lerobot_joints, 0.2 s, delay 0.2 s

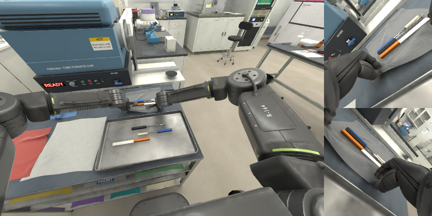R joints 95 27 -118 95 46 -55 91, 599 -83 12, 7 0 -100, 100 0 7, 15, tips 13 29 103, 18 57 105, 3 56 105, -11 55 102, -24 58 92. L joints 97 28 -118 91 55 -53 82, 610 101 24, 0 0 -100, -100 1 0, 0, tips 12 -41 102, 18 -49 106, 3 -47 106, -11 -40 102, -23 -42 92. Torso joints 616. Base. Camera 132 -15 507, 68 -13 -72, -19 -98 0
{"right_j1.pos": 95.2, "right_j2.pos": 26.5, "right_j3.pos": -118.0, "right_j4.pos": 94.6, "right_j5.pos": 45.9, "right_j6.pos": -55.4, "right_j7.pos": 91.1, "right_grip.pos": 19, "right_thumb_x.pos": 13.3, "right_thumb_y.pos": 28.8, "right_thumb_z.pos": 102.8, "right_index_x.pos": 17.6, "right_index_y.pos": 57.1, "right_index_z.pos": 105.4, "right_middle_x.pos": 3.2, "right_middle_y.pos": 56.2, "right_middle_z.pos": 105.3, "right_ring_x.pos": -10.7, "right_ring_y.pos": 55.3, "right_ring_z.pos": 102.5, "right_little_x.pos": -23.6, "right_little_y.pos": 57.6, "right_little_z.pos": 91.5, "left_j1.pos": 97.3, "left_j2.pos": 28.0, "left_j3.pos": -117.7, "left_j4.pos": 91.1, "left_j5.pos": 55.4, "left_j6.pos": -52.6, "left_j7.pos": 81.8, "left_grip.pos": 0, "left_thumb_x.pos": 12.0, "left_thumb_y.pos": -40.9, "left_thumb_z.pos": 101.7, "left_index_x.pos": 18.3, "left_index_y.pos": -48.9, "left_index_z.pos": 106.4, "left_middle_x.pos": 2.8, "left_middle_y.pos": -46.8, "left_middle_z.pos": 105.9, "left_ring_x.pos": -10.8, "left_ring_y.pos": -40.1, "left_ring_z.pos": 102.5, "left_little_x.pos": -23.2, "left_little_y.pos": -41.8, "left_little_z.pos": 92.1, "t1.pos": 615.9, "forward.pos": 0.0, "left.pos": 0.0, "turn_left.pos": 0.0}

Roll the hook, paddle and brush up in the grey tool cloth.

{"right_j1.pos": 94.7, "right_j2.pos": 26.2, "right_j3.pos": -118.2, "right_j4.pos": 93.9, "right_j5.pos": 45.7, "right_j6.pos": -55.1, "right_j7.pos": 91.0, "right_grip.pos": 26, "right_thumb_x.pos": 12.1, "right_thumb_y.pos": 21.6, "right_thumb_z.pos": 104.8, "right_index_x.pos": 17.6, "right_index_y.pos": 56.0, "right_index_z.pos": 105.0, "right_middle_x.pos": 3.2, "right_middle_y.pos": 55.5, "right_middle_z.pos": 105.9, "right_ring_x.pos": -10.7, "right_ring_y.pos": 55.7, "right_ring_z.pos": 102.4, "right_little_x.pos": -23.6, "right_little_y.pos": 57.9, "right_little_z.pos": 91.5, "left_j1.pos": 97.2, "left_j2.pos": 27.9, "left_j3.pos": -117.7, "left_j4.pos": 90.8, "left_j5.pos": 55.6, "left_j6.pos": -52.5, "left_j7.pos": 81.5, "left_grip.pos": 0, "left_thumb_x.pos": 13.2, "left_thumb_y.pos": -42.5, "left_thumb_z.pos": 101.4, "left_index_x.pos": 17.3, "left_index_y.pos": -40.6, "left_index_z.pos": 103.4, "left_middle_x.pos": 3.3, "left_middle_y.pos": -42.7, "left_middle_z.pos": 103.8, "left_ring_x.pos": -10.7, "left_ring_y.pos": -40.8, "left_ring_z.pos": 102.4, "left_little_x.pos": -23.3, "left_little_y.pos": -41.7, "left_little_z.pos": 92.1, "t1.pos": 615.5, "forward.pos": 0.0, "left.pos": 0.0, "turn_left.pos": 0.0}
